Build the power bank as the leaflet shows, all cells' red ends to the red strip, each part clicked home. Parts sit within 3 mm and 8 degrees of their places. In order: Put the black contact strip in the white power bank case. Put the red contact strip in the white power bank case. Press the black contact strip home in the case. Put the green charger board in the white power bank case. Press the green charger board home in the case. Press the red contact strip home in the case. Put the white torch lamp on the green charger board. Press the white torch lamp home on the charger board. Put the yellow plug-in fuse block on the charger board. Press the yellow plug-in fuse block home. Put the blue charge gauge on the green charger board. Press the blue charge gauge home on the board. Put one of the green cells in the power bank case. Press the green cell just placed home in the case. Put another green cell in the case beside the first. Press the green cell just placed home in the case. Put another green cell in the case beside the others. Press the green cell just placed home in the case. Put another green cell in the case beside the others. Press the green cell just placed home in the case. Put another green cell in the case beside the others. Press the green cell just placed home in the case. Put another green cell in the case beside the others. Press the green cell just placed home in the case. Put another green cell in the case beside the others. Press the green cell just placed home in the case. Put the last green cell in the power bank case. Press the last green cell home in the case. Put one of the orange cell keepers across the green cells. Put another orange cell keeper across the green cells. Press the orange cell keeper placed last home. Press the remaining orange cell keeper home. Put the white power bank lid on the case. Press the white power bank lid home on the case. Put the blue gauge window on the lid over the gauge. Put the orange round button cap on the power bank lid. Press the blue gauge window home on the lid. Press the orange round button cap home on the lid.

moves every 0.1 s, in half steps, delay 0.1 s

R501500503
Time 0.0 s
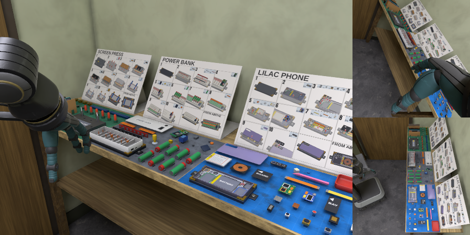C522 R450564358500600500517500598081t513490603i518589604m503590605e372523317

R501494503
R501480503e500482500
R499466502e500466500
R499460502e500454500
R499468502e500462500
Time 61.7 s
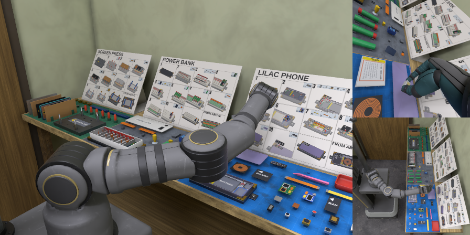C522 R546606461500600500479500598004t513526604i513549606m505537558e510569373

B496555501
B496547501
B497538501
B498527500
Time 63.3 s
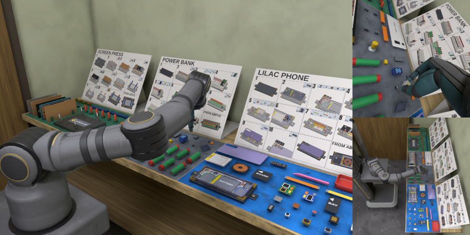C522 R507601479500600500497500600004t513526604i513549606m505537558e482562381

R348502510502560501500e459394489
R350502510501560503500e450390516
R359502510501558503500e448400536
R372500509501554503500e448416550
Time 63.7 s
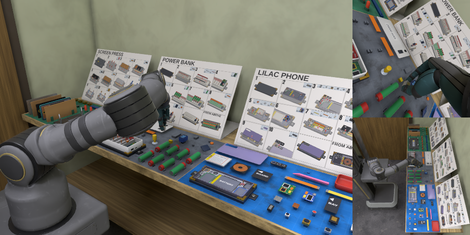C522 R483601481501600499532500595004t513526604i513549606m505537558e476545377

R393500507502546501500e455438550
R415500505502538501500
R448500504502524501500
R475498502
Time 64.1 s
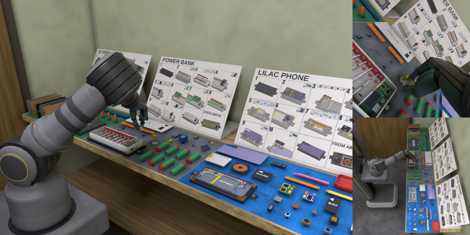C522 R463601482501600500557500582004t513526604i513549606m505537558e468533385

hold
hold
hold
R502522490522502483500e490488487
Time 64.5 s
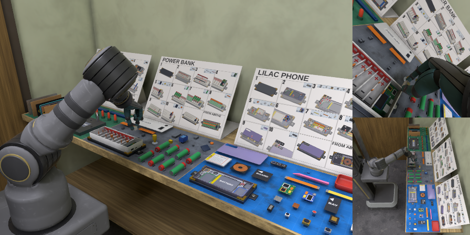C522 R460601482501600500561500579004t513526604i513549606m505537558e466531387

R502544481545502467500e476472490
R498556475554500460500e482482501
R492552479550496465500e506508518
R493542491536496476500e522526525
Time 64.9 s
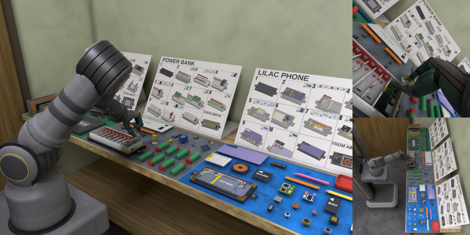C522 R461608480518596521560472575004t513527604i513549606m505537558e464528386

R496534498
R501526503
R501520503
hold
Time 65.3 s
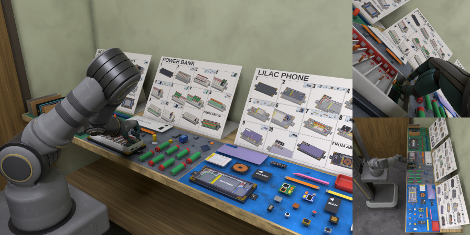C522 R460614480525591533556459572004t513526604i513549606m505537558e467533390

hold
hold
R502500501t501505499i501495499
Rt500502500i500498500
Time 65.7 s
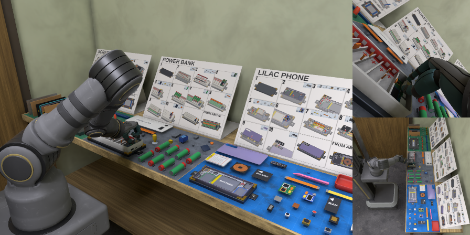C522 R461614480525591533556458572004t513526604i513549606m505537558e468534391

Rt500499500i500500499
Rt500499500i500501500
Rt500498500i500502500
Rt500498500i499503500
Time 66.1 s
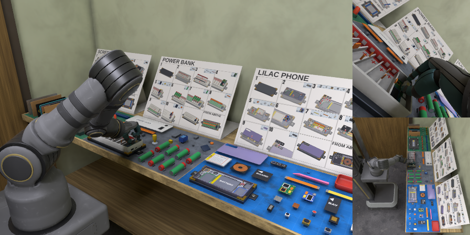C522 R461615480525591533556459572006t513525605i513550606m505537557e468534391

Rt500495500i499506500
Ri499508500m500500502
Rt500495500i499509500
Rt500494500i499509500
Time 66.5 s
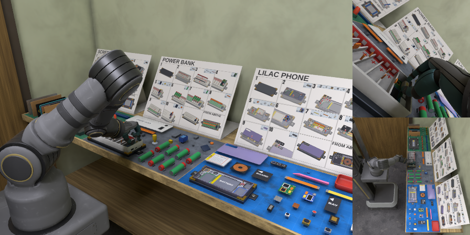C522 R461614480525591533556459572008t513524604i513551605m505537558e468534391

Ri499509500m500500502
R502498501t500494500i499509501
R502494501t499493501m500500502
R502486501i499509502m500500502
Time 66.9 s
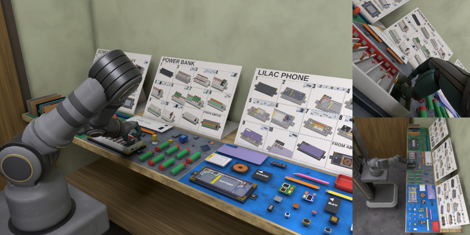C522 R461614480525591533556459572010t513522604i513554604m505537561e468534391

R502482501498502504500
R502480496492510518500t500499500i500498500
R499480493483520534500t500504500i500495500
R496482490480528548500t500506500i500495500
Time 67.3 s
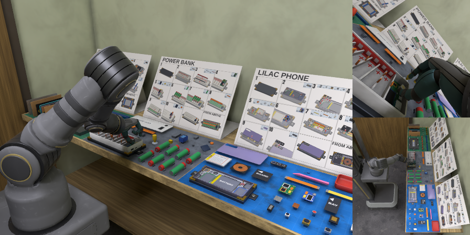C522 R461612479521593530560463571018t512517605i512560605m505537562e466532389

R494482489479530554500i500497500
R495486491486524544500
hold
hold
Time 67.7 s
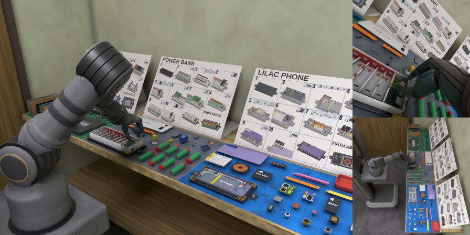C522 R459609477499598518577489563011t512522605i513556606m505537562e464529385

hold
hold
R499510497
R495518496
R494524493
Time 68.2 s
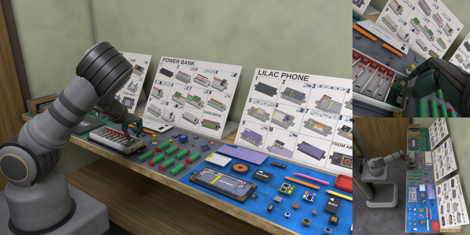C522 R459609477497598518578491562011t512523605i513556606m505537562e464529385

R493522495
R497518497
R499514497
R502508501
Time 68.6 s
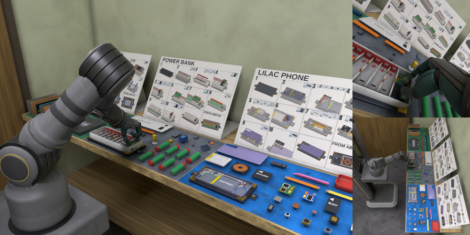C522 R458613476497598518578491562011t512523605i513556606m505537562e465530386

R506504502
R507502505i500499500
R508502506
R508502506
